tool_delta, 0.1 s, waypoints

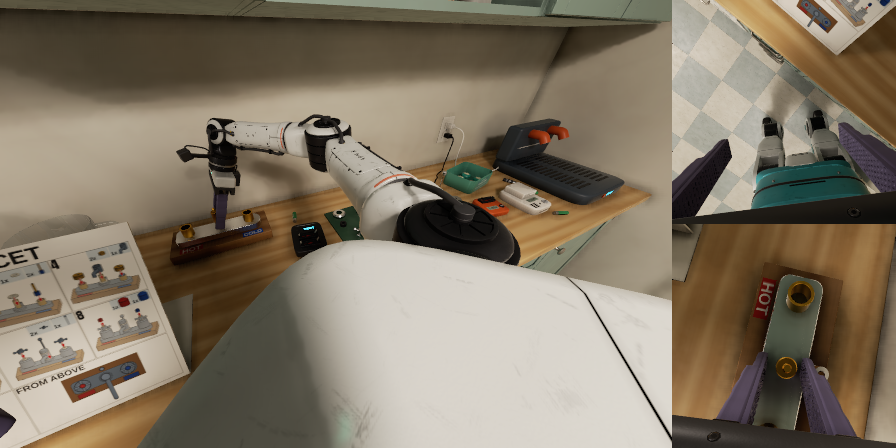R -352 419 527, -29 94 -17, -50 0 87, 40. L -231 170 -38, 0 100 0, 32 0 95, 128. Base. Head -71 39. Camera 495, 0 63 77, 100 0 0

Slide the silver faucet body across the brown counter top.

R500500500499501500460 L500500500 B500500500 E503500
